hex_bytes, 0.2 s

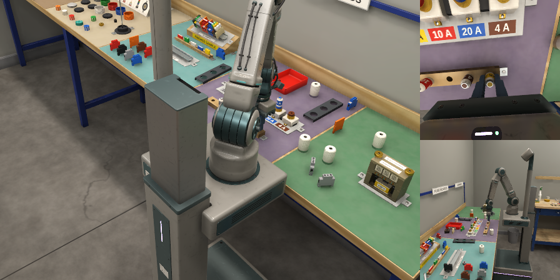R 200 928 1272, 0 100 0, 65 0 -76, 20. Base. Camera 968, 2 62 79, 100 -3 0

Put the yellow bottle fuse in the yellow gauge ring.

8117F669F800800800FFF800800800
